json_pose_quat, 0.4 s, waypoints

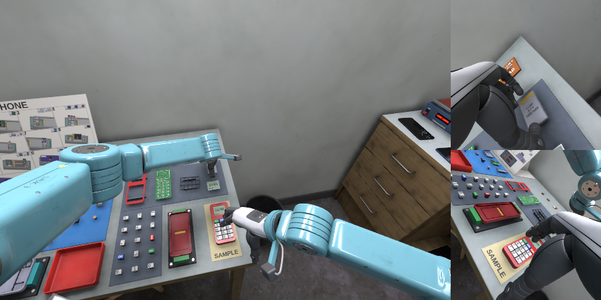R 348 51 908, -11 14 -98, 57 82 6, 96, tips 15 -12 123, 21 106 124, 4 106 125. L 610 214 839, -2 -1 -100, -89 -45 2, 35, tips 15 -13 110, 15 -81 111, 6 -44 74. Base. Camera 119 22 1454, 68 19 -71, 27 -96 0
{"right": {"position": [0.348, 0.051, 0.908], "rotation": [0.074, -0.298, -0.950, -0.052], "gripper": 0.096, "thumb": [0.015, -0.012, 0.123], "index": [0.021, 0.106, 0.124], "middle": [0.004, 0.106, 0.125]}, "left": {"position": [0.610, 0.214, 0.839], "rotation": [0.008, 0.851, -0.525, -0.008], "gripper": 0.035, "thumb": [0.015, -0.013, 0.110], "index": [0.015, -0.081, 0.111], "middle": [0.006, -0.044, 0.074]}, "base": [0.000, 0.000, 0.000]}

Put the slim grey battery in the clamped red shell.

{"left": {"position": [0.611, 0.214, 0.832], "thumb": [0.015, -0.012, 0.110]}}
